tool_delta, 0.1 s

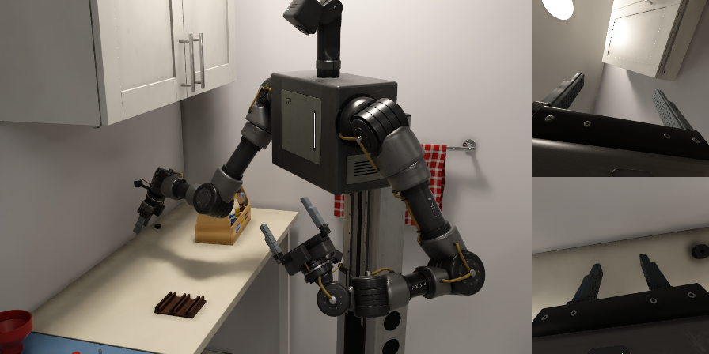R -464 758 1999, -48 87 12, 22 -1 98, 60. L 37 446 1228, -49 -77 42, -75 62 25, 110. Base. Camera 824, 0 28 96, 100 1 0

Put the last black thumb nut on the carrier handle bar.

R499560503496504508500 L500500500 B500500500
